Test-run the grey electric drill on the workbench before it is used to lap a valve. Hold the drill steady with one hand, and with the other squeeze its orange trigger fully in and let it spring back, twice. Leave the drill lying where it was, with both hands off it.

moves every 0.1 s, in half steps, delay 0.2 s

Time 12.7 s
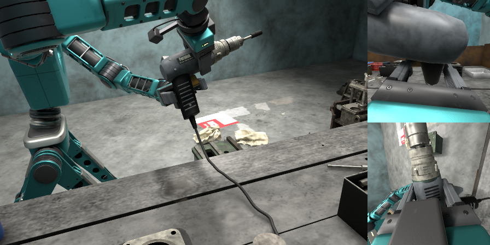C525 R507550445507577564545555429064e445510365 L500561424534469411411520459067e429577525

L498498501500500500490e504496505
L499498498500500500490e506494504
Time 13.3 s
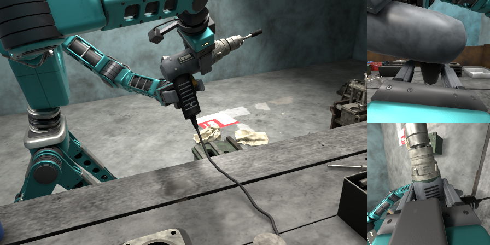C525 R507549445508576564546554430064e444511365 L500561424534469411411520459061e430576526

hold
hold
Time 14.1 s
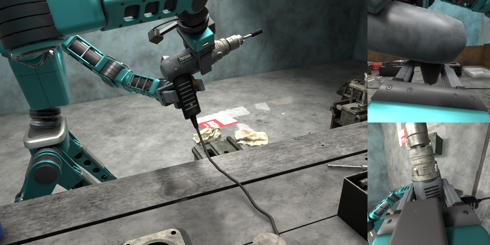C525 R507549445508577564546554430064e444511365 L500561424534469411411520459061e430576525

hold
hold
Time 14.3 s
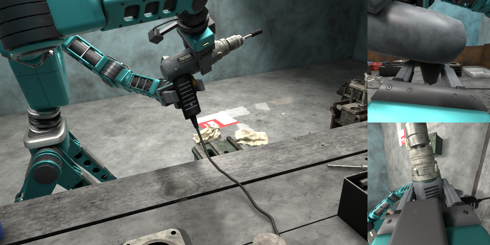C525 R507549445508577564546554430064e444511365 L500561424534469411411520459061e430576525

hold
hold
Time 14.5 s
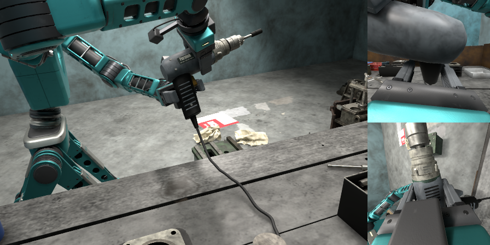C525 R507549445508577564546554430064e444511365 L500561424534469411411520459061e430576525

L497498499502500499526
hold
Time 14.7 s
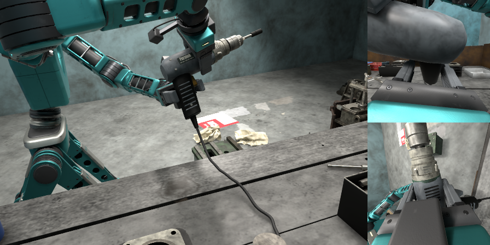C525 R507549445508577564546554430064e444511365 L500561424534469411411520459061e430576525

hold
hold
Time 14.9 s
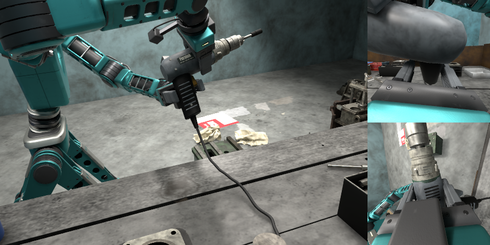C525 R507549445507577564545555430064e444511365 L500561424534469411411520459061e430576526

hold
L500498500
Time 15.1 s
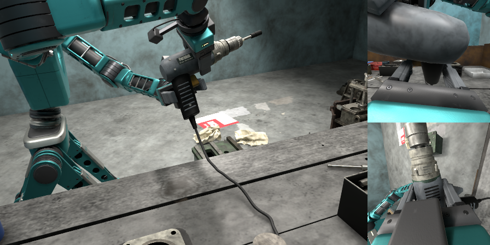C525 R507549445507577564545555429064e445511365 L500561424534470411411520459080e430576526

hold
L497502508
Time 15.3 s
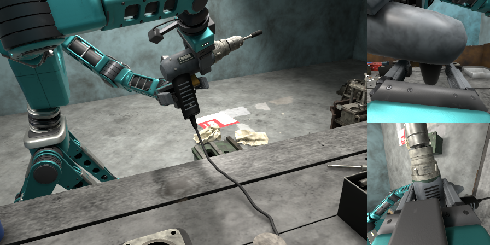C525 R507550445507577564545555429064e445511365 L500561423534470411411521459087e430576526

L492504517
R499492498 L486508531
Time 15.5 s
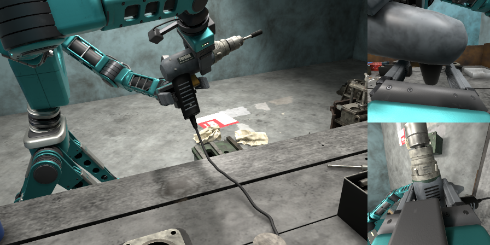C525 R507550445507577564545555429064e445511365 L500561424534470411411521459087e430576526

R500494496497502499500 L481514544
R501498484493504499500 L475514560
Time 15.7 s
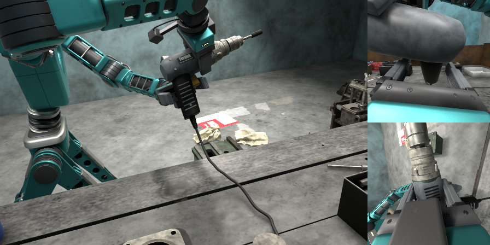C525 R507550445507577564545555429064e445511365 L499562426534470411411521459087e429578530

R504502471487506500500 L472512573
R511508457480510500500 L471508571
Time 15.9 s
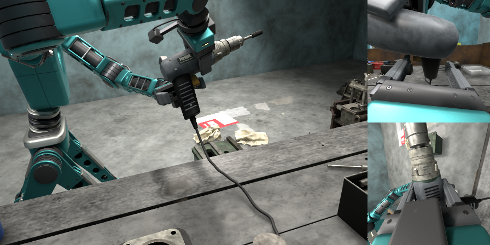C525 R508550443508578562544553427064e444511365 L496564434534470411411521459087e427581536

R519516447473514499500 L474504563
R527522441469516499500 L481500544
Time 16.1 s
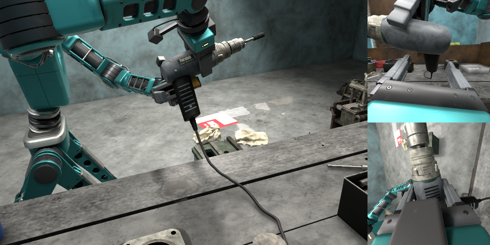C525 R508551440509581558542549424064e444510365 L494565440534470411411521459087e424583545

R533528443467516500500 L489500527
R538536445467516500500 L494498511
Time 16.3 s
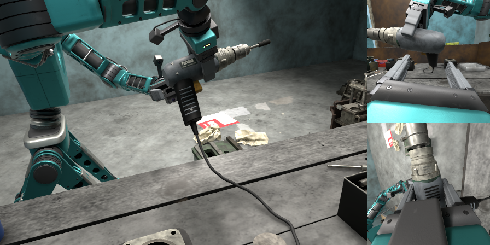C525 R511554434513587548537540416064e444508365 L491565446534470411411521459087e422584550

R544542448467516500500 L497498504
R548548451467516500500
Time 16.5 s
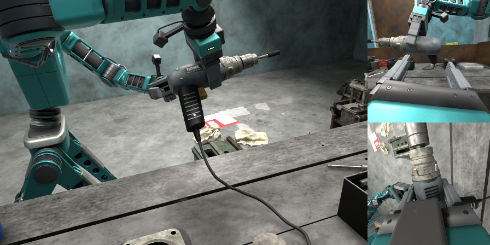C525 R515559428515592536532530410064e446505368 L491565448534470411411521459087e421584551

R549554455467516500500
R552564460467514500500e553488552
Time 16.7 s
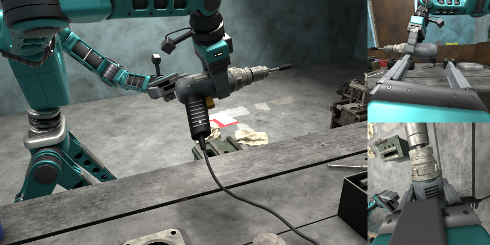C525 R520565422516596523526519405064e450502372 L490565448534470411411521459087e421584551

R553572466470514501500
R548576475473512499500
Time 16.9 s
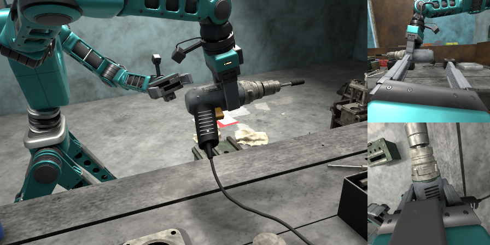C525 R526572417517598510520507402064e456501378 L490565449534470411411521459087e421584551

R542576482476510500500
R533570491482508500500
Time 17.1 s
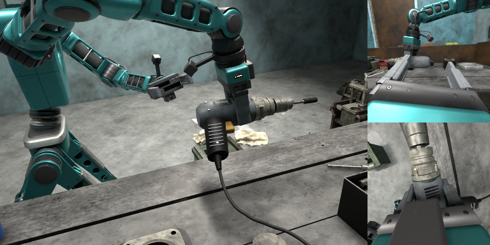C525 R533584413517599497514495401064e463502384 L491565448534470411411521459087e421584551

R526560499488504499500
R516540501493502499500
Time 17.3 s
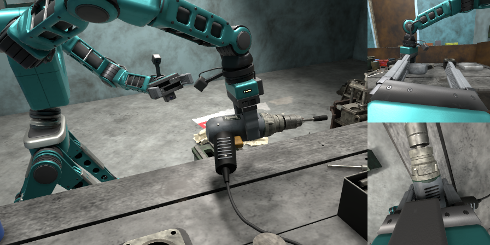C525 R536591412516598491511489401064e469505391 L490565448534470411411521459087e421584551

R508522503
R501508502
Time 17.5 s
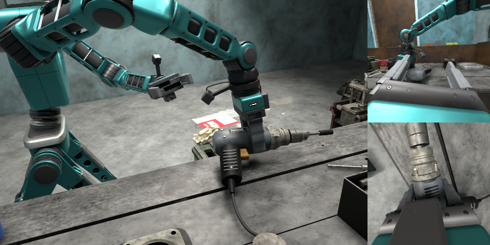C525 R539598412516598488510486401064e472508394 L491565448534470411411521459087e421584551

R498498501
R498494501
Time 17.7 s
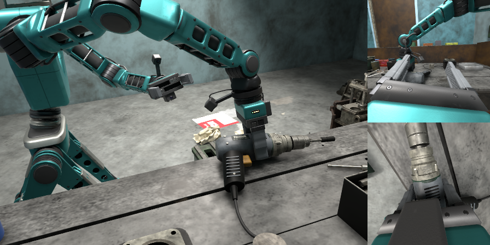C525 R540601412516598487509486401064e473509395 L491565449534470411411521459087e421584551

hold
hold
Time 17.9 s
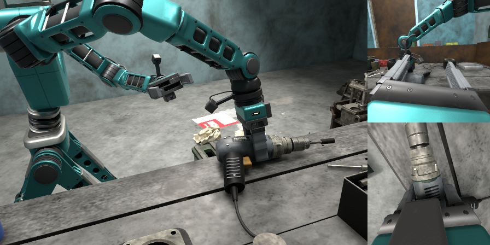C525 R540601413517598487509485402064e473509395 L490565449534470411411521459087e421584551

hold
hold
L498500501
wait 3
R498490501
hold
hold
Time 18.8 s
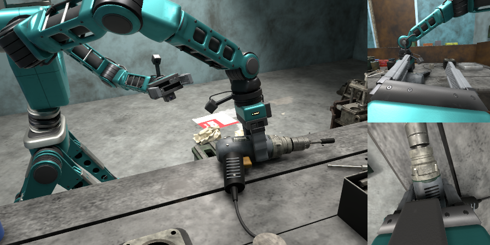C525 R540601413517598487509485402064e473509395 L490565449534470411411521459087e421584551

hold
R500498500499500498522
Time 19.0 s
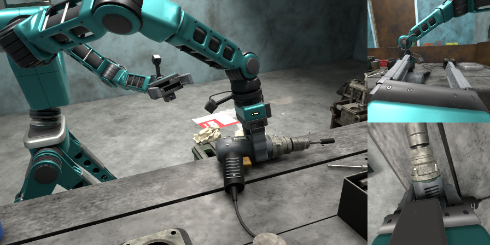C525 R540601413516598487509485402064e473509395 L490565449534470411411521459087e421584551

hold
R498500501
hold
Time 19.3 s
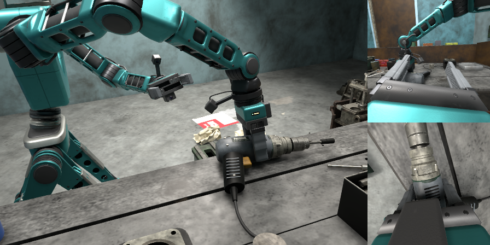C525 R540601413517598487509485402070e473509395 L490565449534470411411521459087e421584551

hold
hold
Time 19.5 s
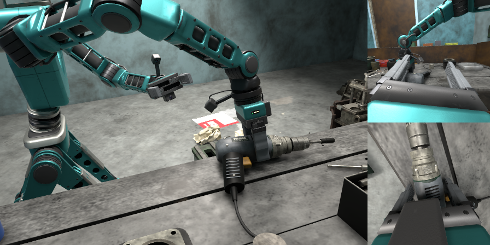C525 R540601413517598487509485402086e473509395 L490565449534470411411521459087e421584551

R497498499
R497492499
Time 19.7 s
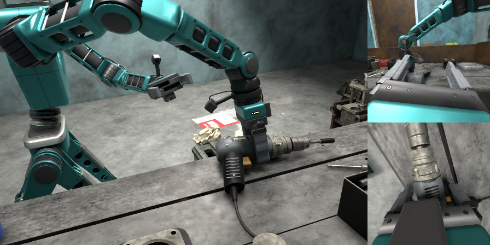C525 R540601413517598487509485402086e473509395 L490565449534470411411521459087e421584551

R496480502
R494462505499500503500
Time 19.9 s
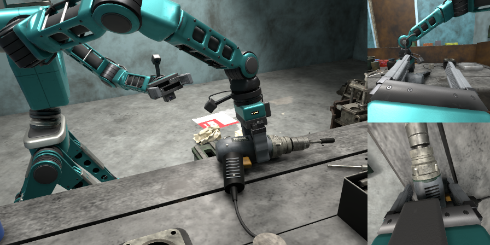C525 R540600413517598487509485402086e472508395 L490565449534470411411521459087e421584551

R492446506
R491432509500500500500
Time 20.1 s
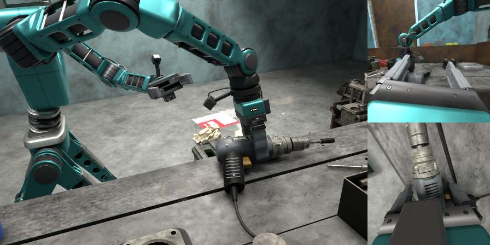C525 R539596413516598486509485402086e471506395 L490565449534470411411521459087e421584551

R491424509
R490420507
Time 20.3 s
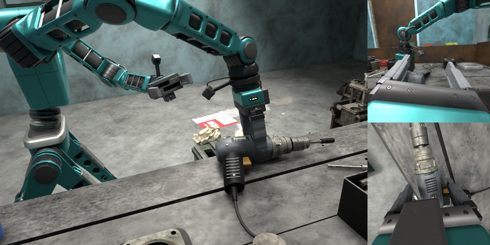C525 R538589414516598486509485402086e469502393 L490565449534470411411521459087e421584551

R492428506
R495446504
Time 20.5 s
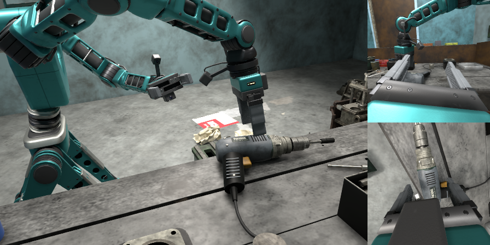C525 R537580415517598486509485402086e467498392 L490565449534470411411521459087e421584551

R497468504
R498486501
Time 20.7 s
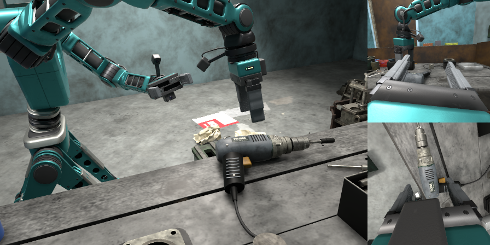C525 R536574415517598486509485402086e465496392 L490565449534470411411521459087e421584551

hold
hold
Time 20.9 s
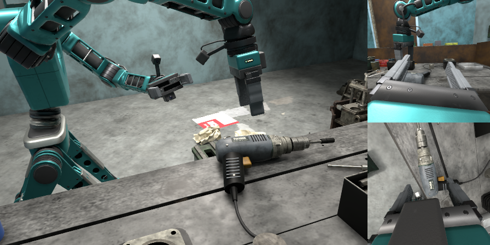C525 R536572416516598486509485402086e465495392 L490565449534470411411521459087e421584551

hold
hold
R502500499
R502502499
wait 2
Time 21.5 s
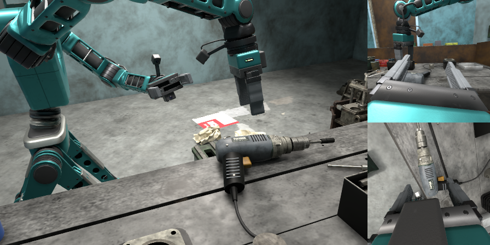C525 R536572415516598486509485402086e465495392 L490565449534470411411521459087e421584551

hold
hold
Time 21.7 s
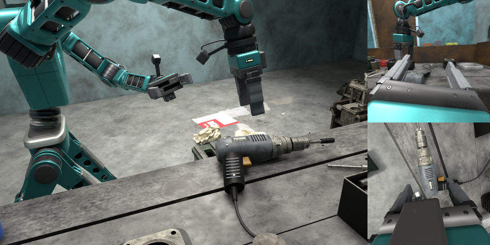C525 R536572415516598486509485402086e465495392 L490565449534470411411521459087e421584551

hold
hold
